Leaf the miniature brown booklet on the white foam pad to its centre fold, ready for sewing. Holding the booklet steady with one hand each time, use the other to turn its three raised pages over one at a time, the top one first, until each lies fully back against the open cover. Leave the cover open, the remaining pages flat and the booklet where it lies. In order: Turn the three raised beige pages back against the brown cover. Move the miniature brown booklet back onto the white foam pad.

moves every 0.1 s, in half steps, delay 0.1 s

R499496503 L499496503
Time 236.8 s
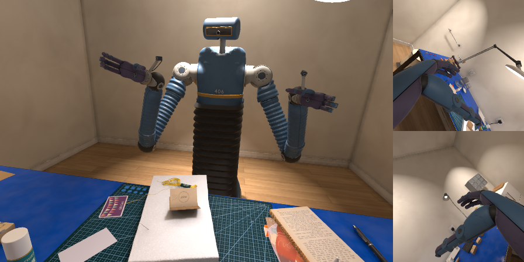C517 R440495437511483402404475494116t515473639i523611642m506611642r489611637e429614549 L602518424429486431433484572116t515527639i523389642m506389642r489389637e657622540

Lt508495502i500496499m500499500
Lt539472504i501482493m500490500r500495499
Lt567433490i502471487m499467495r498480496
Lt560401465i503461475m499459490r495466489
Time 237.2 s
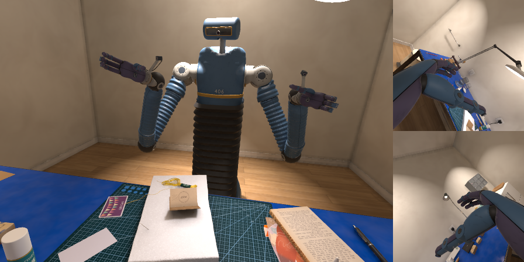C517 R440495437511483402404475493116t515473639i523611642m506611642r489611637e429614549 L602518424429487431433483572115t544509643i524376638m506381642r489385637e657622540

Lt514392447i502476483m498460481r493462480
Lt480423457i501488490m499474482r495476484
Lt473463479i501492492m499488490r498489490
Lt483488496i501496496m500500499r499494495
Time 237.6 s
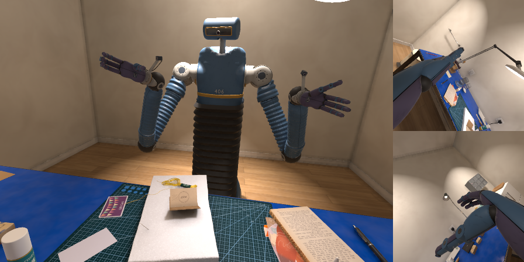C517 R440495437511483402404475493116t515473639i523611642m506611642r489611637e429614549 L602518424429486431433483572034t575388587i526344617m504332622r482343617e657622540

Lt493503508i502509508m500540524r500512510
Lt490513515i503520517m501608514r504576526
Lt482520518i502534524m501628458r509625489
Lt476520512i501527517m501583423r508605434
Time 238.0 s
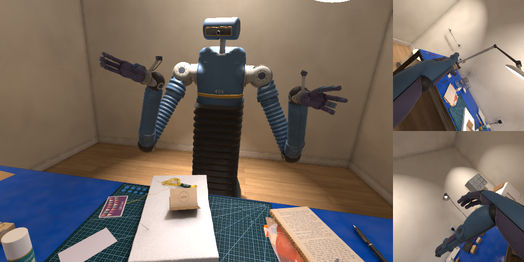C517 R440495437511483402404475493116t515473639i523611642m506611642r489611637e429614549 L602518424429487431433483572000t559391597i529357627m505419644r485396641e657622540

Lt481514507m501523440r505545424
Lt491506501i500507503
Lt497504503m500499494
Lt498502502
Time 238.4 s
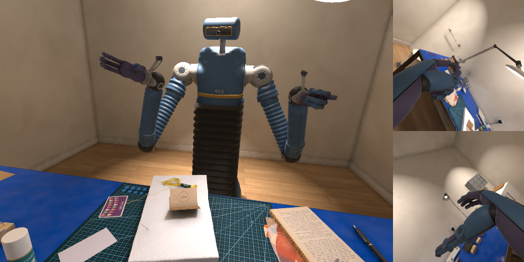C517 R440495437511483402404475493116t515473639i523611642m506611642r489611637e429614549 L602518424429487431433483572000t537408606i530380641m506470570r491472562e657622540

Rt508505502i500504499m500501500 Lt498501500
Rt539529504i501518493m500510500r500505499
Rt567567490i502529487m499533495r498520496
Rt560599465i503539475m499541490r495534489
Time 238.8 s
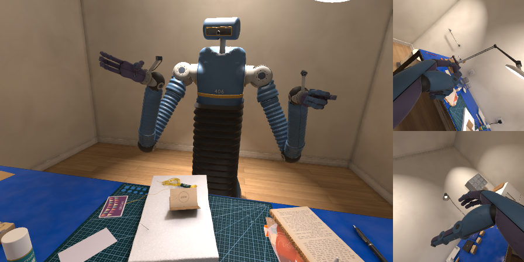C517 R440495437511483402404475493115t544491643i524624638m506619642r489615637e429614549 L602518424429487431433483572000t535410607i530381642m506469568r491471562e657622540

Rt514607447i502524483m498540482r493538480
Rt480577457i501512490m499525483r495524484
Ri501508492r498511490
Rt484512496i501504496m500501499r499506495
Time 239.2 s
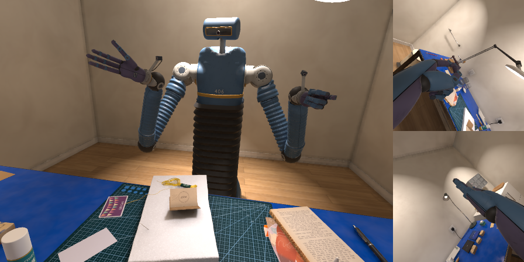C517 R440495437511483402404475493034t575612587i526655617m504667623r482657617e429614549 L602518424429487431433483572000t535410607i530381642m506469568r491471562e657622540

Rt492497507i502491508m500462523r500488510
Rt489487516i503480518m500391515r504424526
Rt481480518i502465524m501371458r509375489
Rt474482513i500475516m501415425r508395434
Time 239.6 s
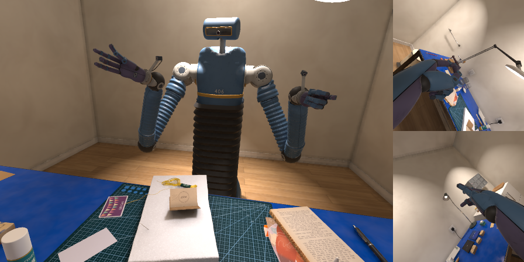C517 R440495437511483402404475493000t561606599i529643628m504582645r485604641e429614549 L602518424429487431433483572000t535410607i530381642m506469568r491471562e657622540

Rt481488506i500485508r505455424
Rt491488502i501493504
Rt496488500i502493503m500501492
Rt497488495i501496502m500502494
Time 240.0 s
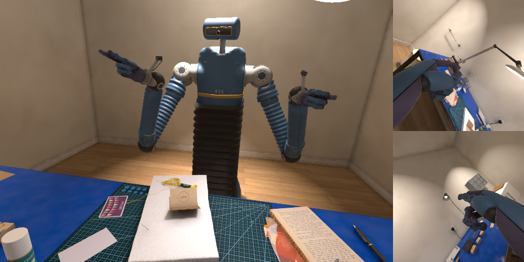C517 R440495437511483402404475493000t538603613i529622641m505529573r491528562e429614549 L602518424429487431433483572000t535410607i530381642m506469568r491471562e657622540

R499500503499500503500t498492498 L498498501499500498500
R500504500502498506500t499496499 L496502501497502495500
R500512500503494512500t499498499i500499500 L493508500494506487500
R499520498503490519500t499499499 L488514501491510482500
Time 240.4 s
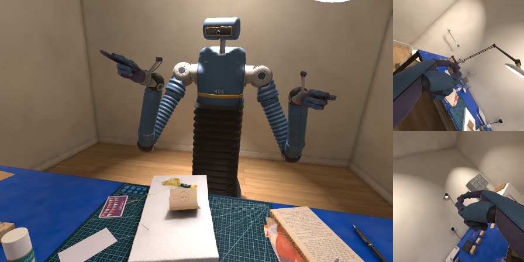C517 R441496437513484402405471492000t535591608i529619642m505531567r491529561e428614550 L601519423428488432433487573000t535410607i530381642m506469568r491471562e658622540

R501530494505488526500e433486562 L483520499486512476500
R502536492507486532500e422476567 L478526496486514471500
R504542488508486533500e422470567 L473530492484516469500
R508546483508486533500e427466560 L466532489483516468500
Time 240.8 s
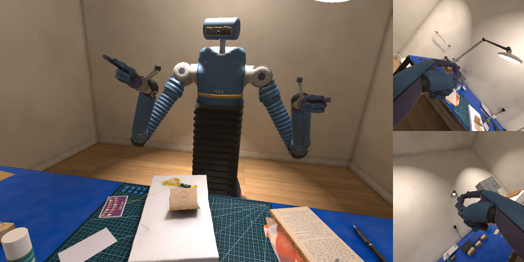C517 R442504435524492403413453482000t535590607i529618642m505531567r491529561e415611562 L597525423420496440440506579000t535410607i530381642m506469568r491471562e669618546

R513550477506484534500e434462549 L460536486483514468500
R517554472506484534500e440462540 L455538482484514469500
R518556466508484533500 L450538478484516469500
R522556464508484533500 L444536477483516468500
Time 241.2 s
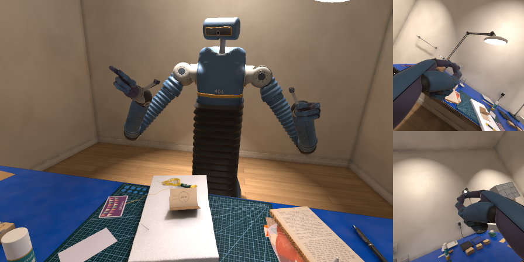C517 R446517429535504406430434471000t535590607i529618642m505531567r491529561e400604573 L588534419415509449453529583000t535410607i530381642m506469568r491471561e682610546

R522558464508484533500 L443540476483516468500
R522556461509486535500 L445538474484516469500
R522552461507486536500e450442490 L445536474486516468500
R522552461506484534500e453438483 L443534473485516467500
